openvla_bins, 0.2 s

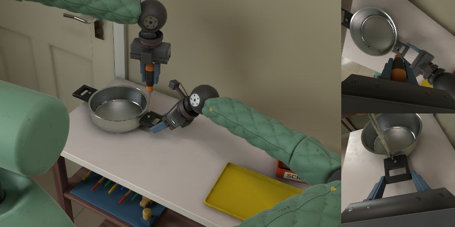R -32 30 1444, -63 34 70, 49 -53 70, 66. L -62 -107 1357, -4 78 63, 97 18 -16, 28. Base. Camera 972, 4 -78 -62

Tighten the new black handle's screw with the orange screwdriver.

128 128 128 128 128 128 131 129 127 129 131 67 79 0 128 128 128
